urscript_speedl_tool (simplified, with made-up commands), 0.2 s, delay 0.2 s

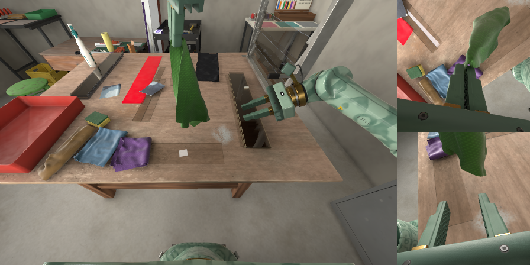R 159 301 341, -84 53 10, 9 -5 100, 40. L -52 99 360, -17 95 25, 49 30 -82, 2. Base. Head 0 50. Camera 498, 0 77 64, 100 0 0

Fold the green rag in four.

right: speedl(in_tool([0.000, 0.000, 0.000, 0.00, 0.00, 0.00]), a=5)
right: rq_move(163)
left: speedl(in_tool([0.010, -0.005, 0.006, -0.03, 0.04, -0.70]), a=5)
left: rq_move(255)
set_base([0.000, 0.000, 0.00])
set_head([0.00, 0.00])
